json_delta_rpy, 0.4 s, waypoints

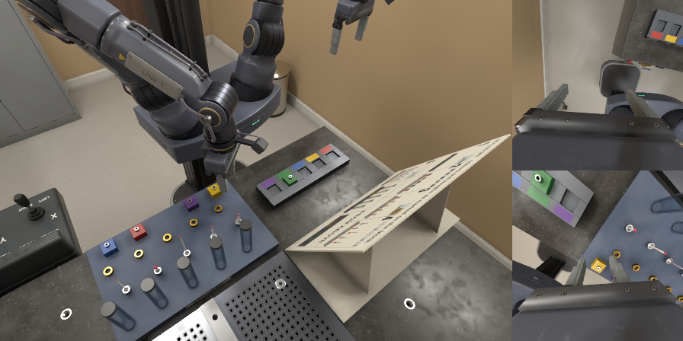R 376 -214 93, 1 0 -100, 55 -84 0, 44. L 311 301 239, 0 0 -100, 0 -100 0, 110. Base. Camera 762 -464 664, -48 43 -77, 67 74 0

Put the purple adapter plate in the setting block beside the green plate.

{"right": {"position": {"x": -37.2, "y": -77.6, "z": -8.6}, "rotation": {"roll": -0.2, "pitch": 0.2, "yaw": -25.3}}, "left": {"position": {"x": -0.1, "y": 0.0, "z": 0.1}, "rotation": {"roll": 0.0, "pitch": -0.1, "yaw": 0.0}}}
